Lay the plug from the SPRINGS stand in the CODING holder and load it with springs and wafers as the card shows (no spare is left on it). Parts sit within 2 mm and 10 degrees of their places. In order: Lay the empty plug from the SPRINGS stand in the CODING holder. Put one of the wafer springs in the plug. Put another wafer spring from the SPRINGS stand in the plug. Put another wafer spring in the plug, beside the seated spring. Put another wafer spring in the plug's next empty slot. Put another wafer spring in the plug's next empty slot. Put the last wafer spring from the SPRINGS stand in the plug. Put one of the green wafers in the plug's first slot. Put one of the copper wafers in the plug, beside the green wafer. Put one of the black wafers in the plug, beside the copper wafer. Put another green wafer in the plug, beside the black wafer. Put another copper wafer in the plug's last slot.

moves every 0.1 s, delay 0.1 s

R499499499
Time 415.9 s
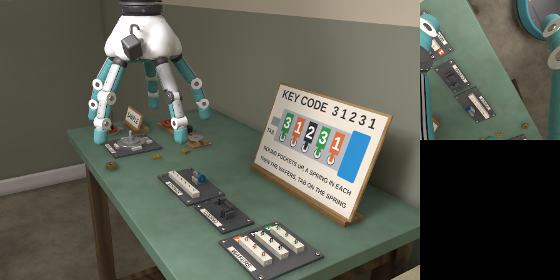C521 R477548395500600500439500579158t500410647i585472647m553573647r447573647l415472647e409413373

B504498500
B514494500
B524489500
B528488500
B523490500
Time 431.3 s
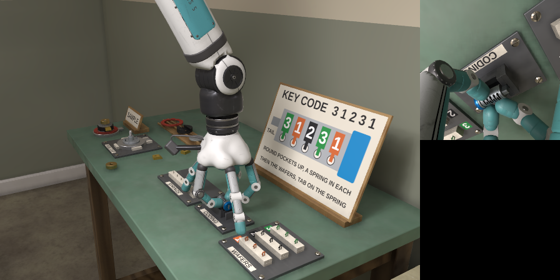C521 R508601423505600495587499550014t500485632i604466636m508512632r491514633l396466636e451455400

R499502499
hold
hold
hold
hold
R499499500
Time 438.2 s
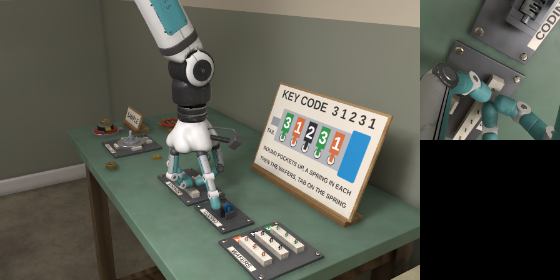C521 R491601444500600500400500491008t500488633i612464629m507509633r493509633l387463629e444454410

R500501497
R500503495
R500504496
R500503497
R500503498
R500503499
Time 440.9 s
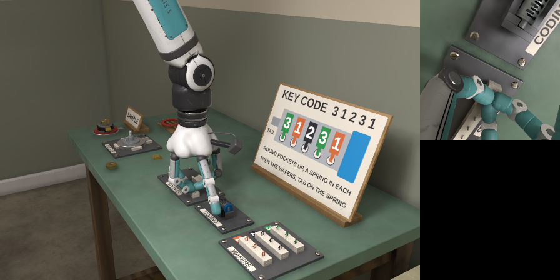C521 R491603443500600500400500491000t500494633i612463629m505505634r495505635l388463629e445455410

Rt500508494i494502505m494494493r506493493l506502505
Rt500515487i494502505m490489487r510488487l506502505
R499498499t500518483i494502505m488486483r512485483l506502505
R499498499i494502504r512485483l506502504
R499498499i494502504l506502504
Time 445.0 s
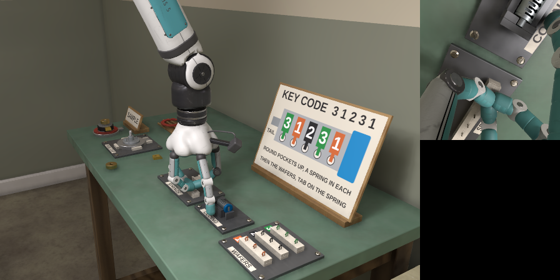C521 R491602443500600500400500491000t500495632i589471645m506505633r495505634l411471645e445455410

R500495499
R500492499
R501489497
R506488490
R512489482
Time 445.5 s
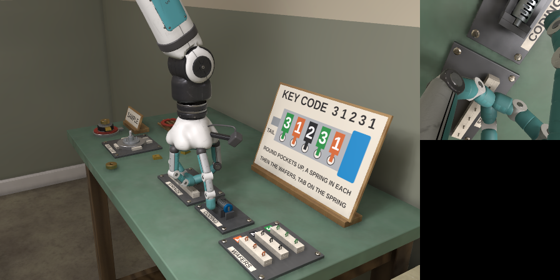C521 R491598442500600500400500491000t500495632i589471645m506505633r495505634l411471645e444452409

R517493476
R519496474
R518499474
R516500477
R511501483
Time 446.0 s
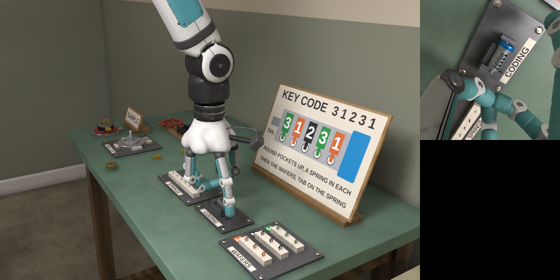C521 R501596430500600500400500491000t500495632i589471645m506505633r495505634l411471645e448451402

R507501489
R503502494
R501502498
R500502499
hold
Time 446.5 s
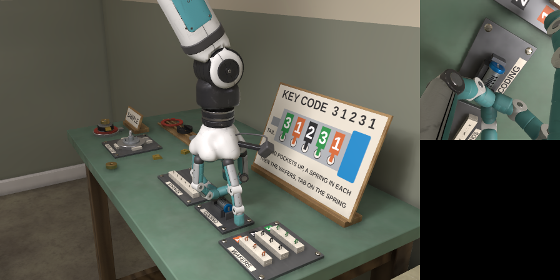C521 R504598426500600500400500491000t500495632i589471645m506505633r495505634l411471645e450452399

R499499499
hold
hold
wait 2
R499501499
R499502499
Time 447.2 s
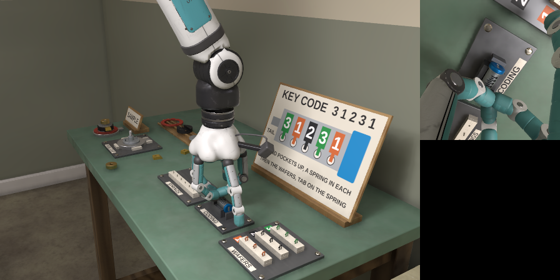C521 R504598426500600500400500491000t500495632i589471645m506505633r495505634l411471645e450452399

R501501498
R502500497
R500500499
R498499502
R500499500
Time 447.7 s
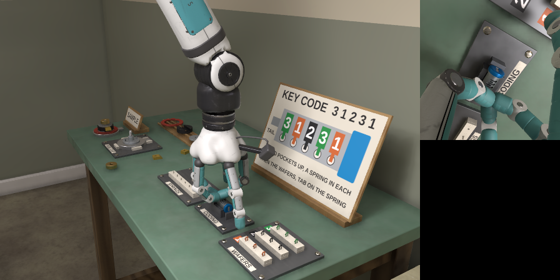C521 R504599425500600500400500491000t500495632i589471645m506505633r495505634l411471645e451453399

R502499497
R501499498
R499499501
R499499500
R501499497
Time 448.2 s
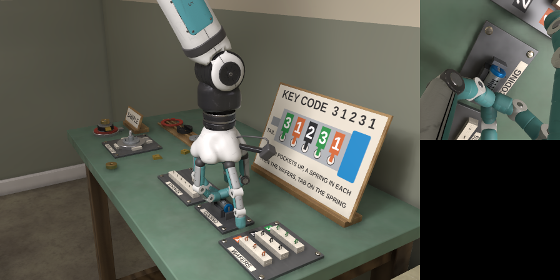C521 R504599426500600500400500491000t500495632i589471645m506505633r495505634l411471645e451453399

R500499498
R499499501
R500499500
R501499498
R500500499
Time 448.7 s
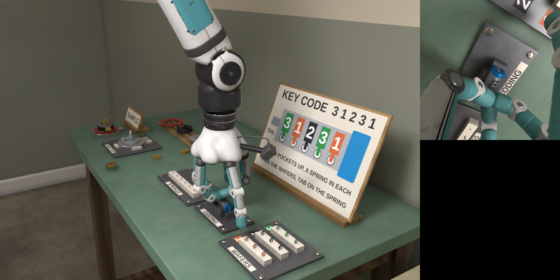C521 R505599425500600500400500491000t500495632i589471645m506505633r495505634l411471645e451453399

R498500501
R498499502
hold
hold
hold
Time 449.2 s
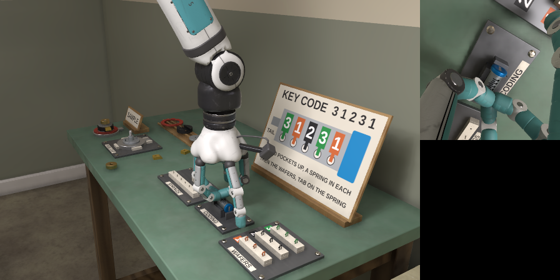C521 R504599426500600500400500491000t500495632i589471645m506505633r495505634l411471645e451453399

R500499497
R501499496
hold
hold
hold
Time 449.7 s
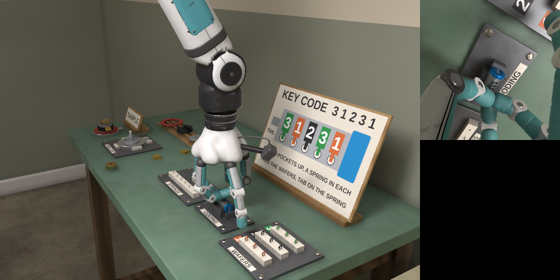C521 R505599425500600500400500491000t500495632i589471645m506505633r495505634l411471645e451453399

hold
R499498500
R498496500
R497496500
R496498500
R497501500
R499502500
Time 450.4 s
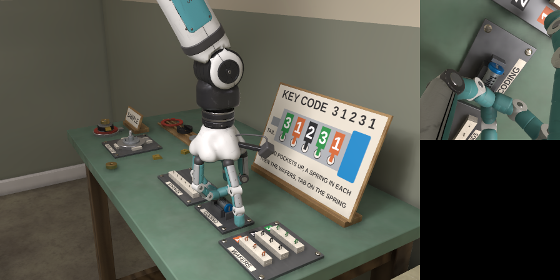C521 R504598426500600500400500491000t500495632i589471645m506505633r495505634l411471645e450452399

R501502498
R502500496
R500499499
R498499502
R499499500
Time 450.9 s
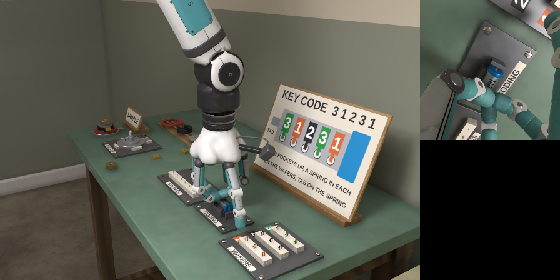C521 R504599425500600500400500491000t500495632i589471645m506505633r495505634l411471645e451453399

R501499497
R501499498
R499499502
R500499500
R501499497
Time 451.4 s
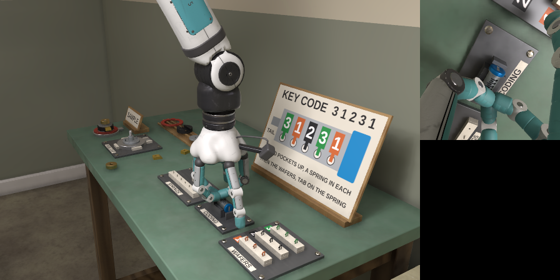C521 R504599426500600500400500491000t500495632i589471645m506505633r495505634l411471645e451453399

R500499498
R498499502
R500499500
R502499497
R500500498
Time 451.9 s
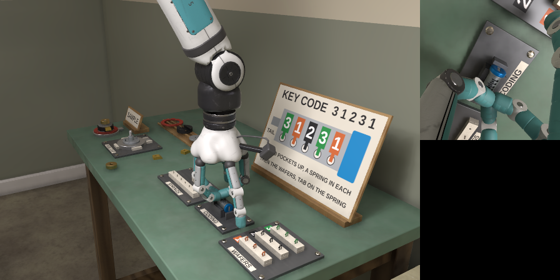C521 R505599425500600500400500491000t500495632i589471645m506505633r495505634l411471645e451453399

R498500502
R499499500
R502499497
R500499498
R498499501
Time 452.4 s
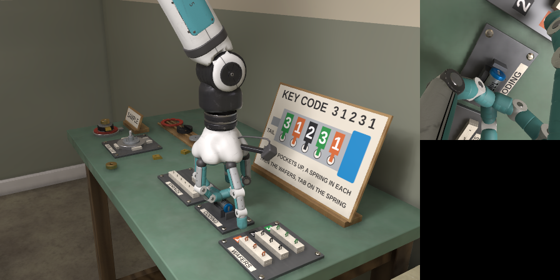C521 R505599425500600500400500491000t500495632i589471645m506505633r495505634l411471645e451453399

R497499502
hold
hold
R500499499
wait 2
R500499498
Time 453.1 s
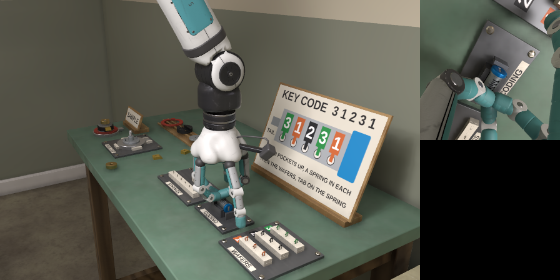C521 R504599426500600500400500491000t500495632i589471645m506505633r495505634l411471645e451453399

hold
R500500498
hold
R500500499
hold
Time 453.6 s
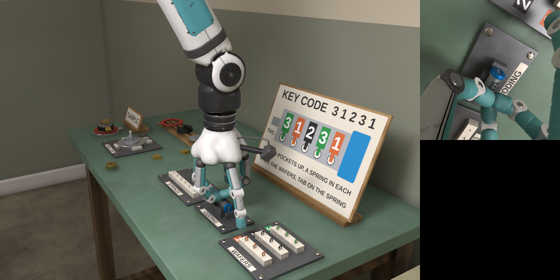C521 R505599425500600500400500491000t500495632i589471645m506505633r495505634l411471645e451454399

hold
hold
Rt500509493i512496494m492493492r507492492l489497494
Rt500499500i516495491m498500499r501500499l487496492
Rt500496501i513496492m500503500r499503499l484495489
Rt500492500i512496491m502505499r498505498l487496491
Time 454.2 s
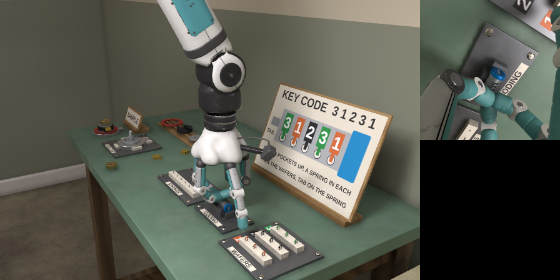C521 R505599425500600500400500491000t500495632i598468641m506505634r494505634l404469641e451454399

Rt500490500i510497492m503507499r497507498l491497493
Rt500491500m503507499r497507499l494498495
Rl495499496
Ri502499498
hold
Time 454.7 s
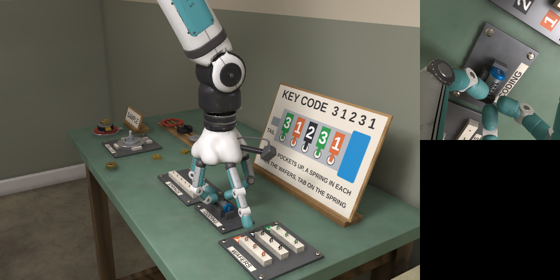C521 R505599425500600500400500491016t500483633i611464630m509513632r491513632l389464631e451454399

hold
hold
R499498499
R499497499
R500496499
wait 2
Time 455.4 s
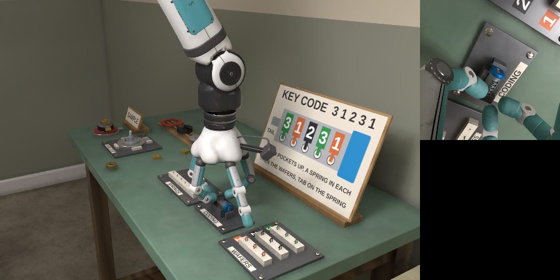C521 R505598425500600500400500491019t500483633i612463629m510514632r490514633l387464629e451453399

R499499500
hold
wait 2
R499500499t500504500m498497500r502497500
R499501499t500505500m497496500r503496500
R499502499t500505500r503496500
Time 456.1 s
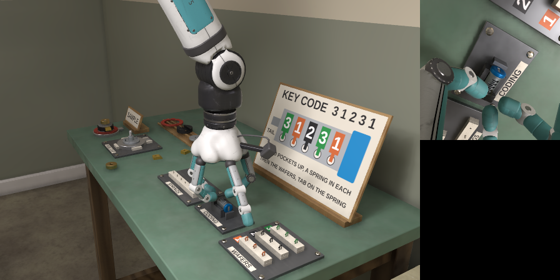C521 R505598426500600500400500491018t500483633i612463629m510514632r490514633l387464629e451453399

Rt500504498i499500501m498497498r502497498l501500501
R500501499t500501500i501500500m499499500r501499500l500499500
hold
R499500499
hold
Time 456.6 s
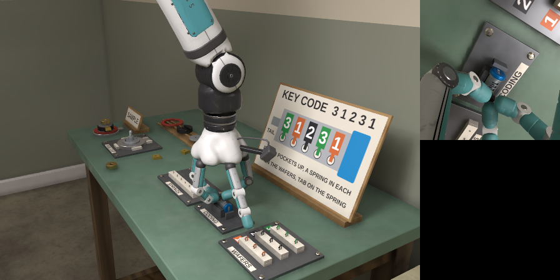C521 R505599425500600500400500491008t500488632i613463629m507510632r493510633l388463629e451454399

hold
hold
hold
R500500499
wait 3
Rt500504500m498497500r502497500
Rt500505500m497496500r503496500
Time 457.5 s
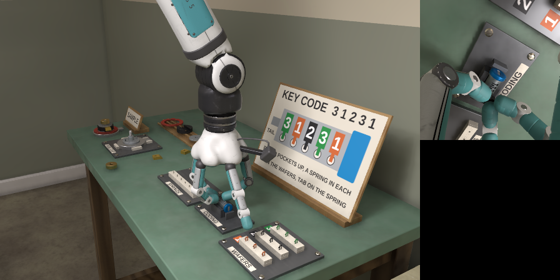C521 R505600425500600500400500491008t500488633i612464630m507510633r493510633l388463630e451454399

Rt500505500m497496500r503496500
Rt500505500m496495501r505495501
Rt500502499m497498498r503498498
Rt500505496i499500501m495496495r505496495l502501501
Rm495496495r505496495l502501502
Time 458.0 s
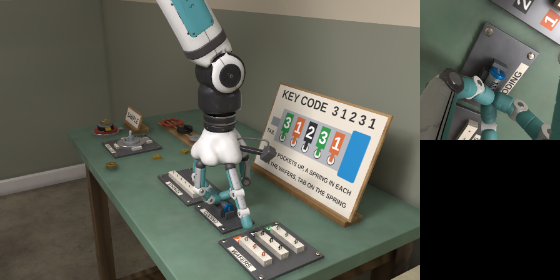C521 R504599425500600500400500491000t500494633i612464630m506506635r494506635l388463630e451454399

Rt500505497i498500502m495496496l502501502
Rl500501500
Rt500504498
Rt500504497
Rl497499498
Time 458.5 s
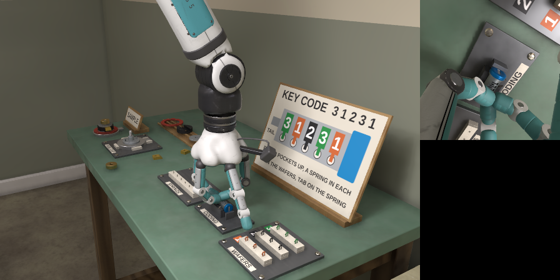C521 R504600425500600500400500491000t500495633i609464632m506506634r493505634l393466635e451454399

R499497499t500501498i501500499m496498497r504498497l498499498
R499494500t500496499i502500498m499501498r501502498l496498497
R497493503t500494500i503499497m500504498r500504498l495498496
R493493509i503499497m501504499
R487494518500502500500t500496501
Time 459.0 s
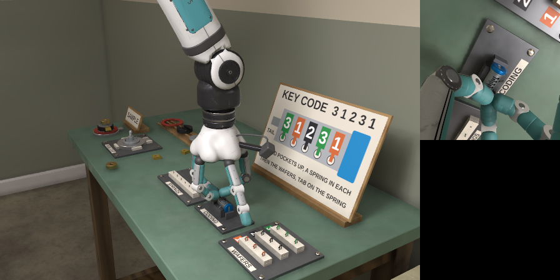C521 R504598426500600500400500491004t500491632i611464631m507508633r493508633l389464631e450453399

R481496525500504500500m500501500r500501500
R476498532500505500500t500499500
R475500535501506500500
R478502531501506500500
R482504524500506500500
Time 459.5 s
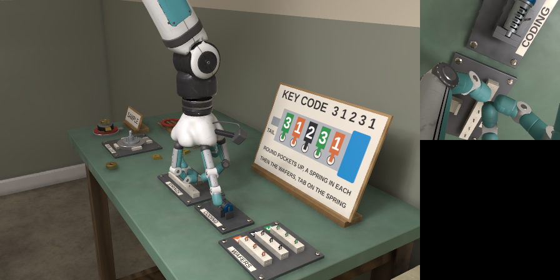C521 R493597442500600500400500500008t500488633i613463629m508510633r493509633l387463629e445451407

R489506515500505500500
R494508506500503501500
R498508501501502501500
R500505499501501500500
hold
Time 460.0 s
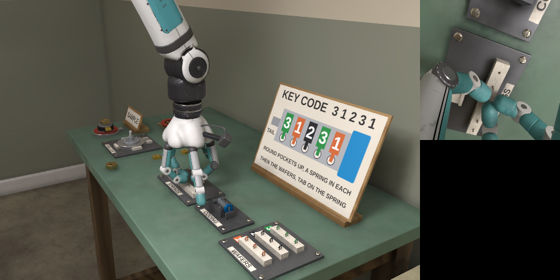C521 R488601448500600500400500506008t500488633i613463629m508510633r493509633l387463629e443454412

hold
R500499499
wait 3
R500501497
R500503495
R500504496
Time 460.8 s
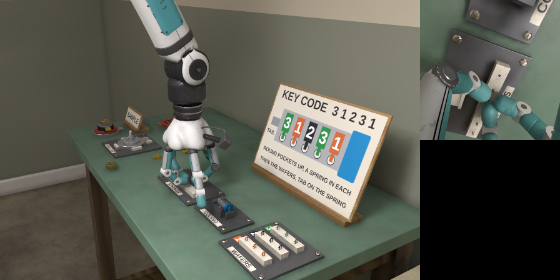C521 R489602448500600500400500506008t500488633i613463629m508510633r493509633l387463629e443455412

R500503497
hold
R500500499
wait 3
Rt500504500m497497500r502497500
Rt500505500m496496500r503496500
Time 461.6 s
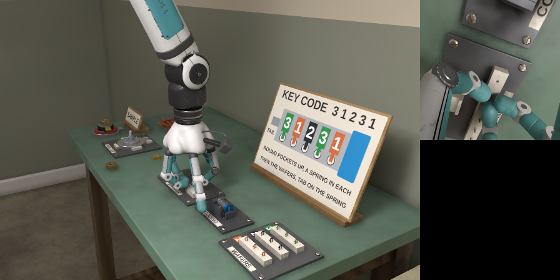C521 R489603447500600500400500506008t500488633i613463629m508510633r493509633l387463629e444456412

Rt500505500
Rt500505500m495495501r505495501
Rt500502498i499500501m497497497r504498497l501500501
Rt500509493i496501504m493492492r508493492l504501504
Rt500514487i494502505m490487486r510489486l506502505
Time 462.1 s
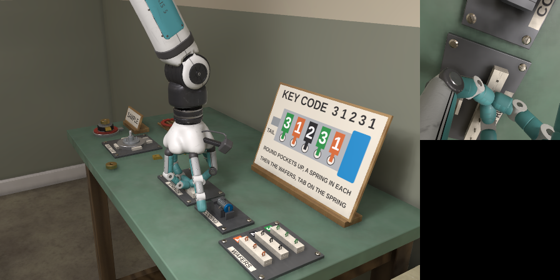C521 R489603447500600500400500506000t500494633i613463629m505505635r495505634l387463629e444456412

Rt500518483i494502505m488485483r512486483l506502505
R499498499t500515487i494502505m490487487r510488487l506502505
Rt500513489i494502505m491489489r509490489l506502505
Ri494502505l506502505
R500498499i494502504m490489488l506502504
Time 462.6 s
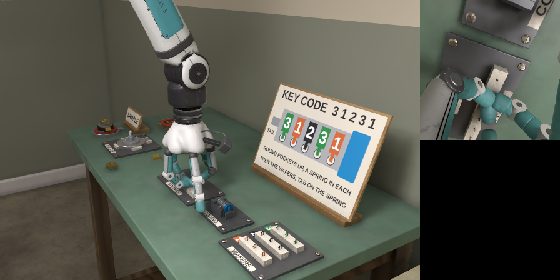C521 R489603447500600500400500506000t500495632i605466636m505505634r494504633l395466636e443455412

R499498499t500513488i495502504r510489488l505502503
hold
Rt500514487i496501502m489488487l505502503
Ri501500500r511489487l505502503
Rl505502503
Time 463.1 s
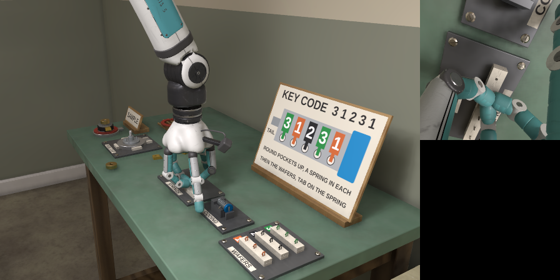C521 R488603447500600500400500506000t500495632i598468641m505505634r494504633l403469641e443455412

hold
Rl503501501
hold
Rl502500501
Rl502500501
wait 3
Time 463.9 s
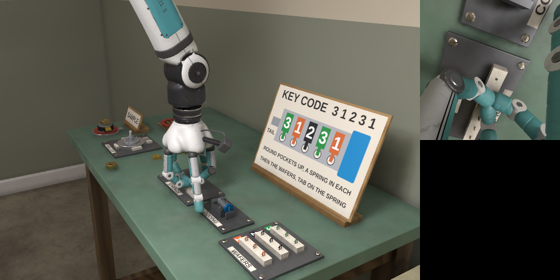C521 R488603447500600500400500506000t500495632i598468641m505505634r494504633l411471645e443455412

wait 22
R499498499
hold
R500498499
R500498499
R500497499
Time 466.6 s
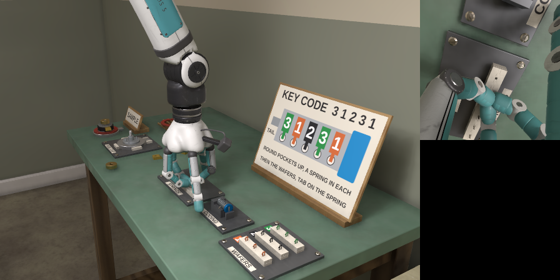C521 R488602447500600500400500506000t500495632i598468641m505505634r494504633l411471645e443455412

R500496499
R500495499
R499493498
R500491498499502500500
R502489497498504499500
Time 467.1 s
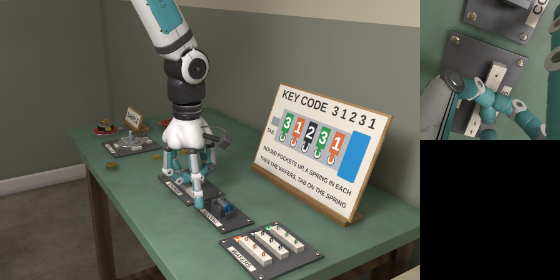C521 R488600447500600500400500506000t500495632i598468641m505505634r494504633l411471645e443453412

R507489492497506499500
R512491487496508499500
R516494483495511498500
R518496482494513498500
R519498481493515498500
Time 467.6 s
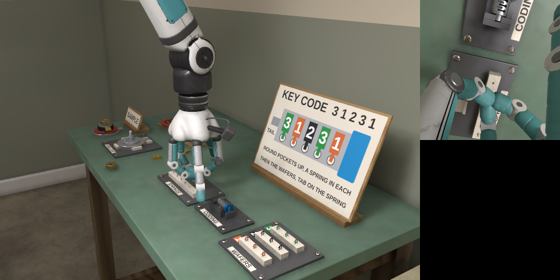C521 R493596442502600494402503520000t500495632i598468641m505505634r494504633l411471645e443451410

R518499482492516498500
R517499482492516497500
R517499483493516497500
R514499486493515498500
R511499489493514498500
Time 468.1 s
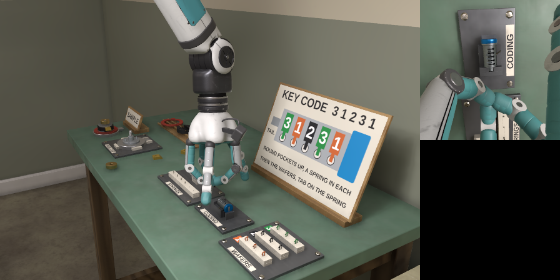C521 R503595433502598480412511546000t500495632i598468641m505505634r494504633l411471645e447456408

R507500492494512498500
R505499494495510498500
R503499495496507499500
R503499497498504499500
R502500498499502499500
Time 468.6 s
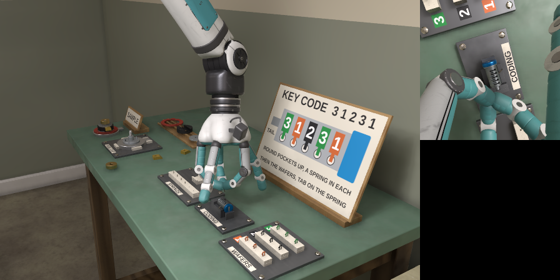C521 R507595428499595470424519562000t500495632i598468641m505505634r494504633l411471645e449462409

hold
R499499499
hold
R499499499
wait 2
R499499498501498500500
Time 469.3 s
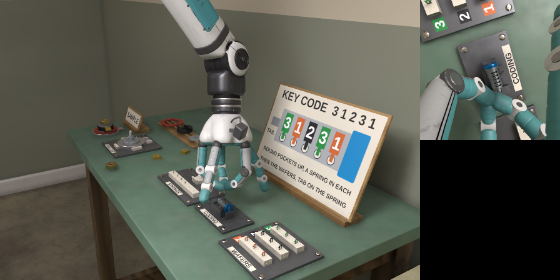C521 R508595428499595469425520563000t500495632i598468641m505505634r494504633l411471645e449462409

R498499498502496501500
R497499497504493501500
R497499497505491501500
R496499496506488502500
R495500495507485502500
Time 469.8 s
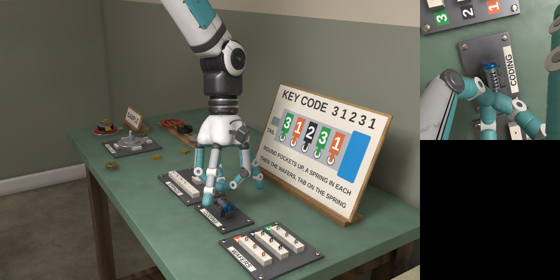C521 R507596427501597474418515555000t500495632i598468641m505505634r494504633l411471645e449459407

R495500495508484502500t500515486m489487486r511488486
R495501495508484503500t500516484m488486484r512487485
R496501496508484503500t500517483m487485483r513486484
R497501496508484502500
R498501497507484502500
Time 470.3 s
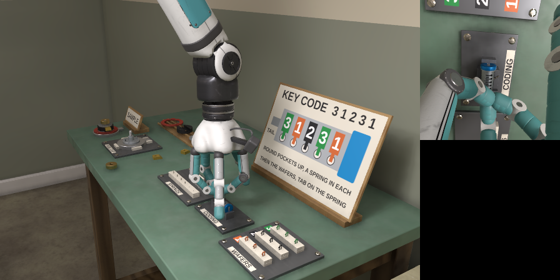C521 R504597426502599489405505529000t500495632i598468641m505505634r494504633l411471645e449454403

R499501498506486502500
R499501499506488502500
R499500498505491501500
R499500498503495501500
R499500499501497501500
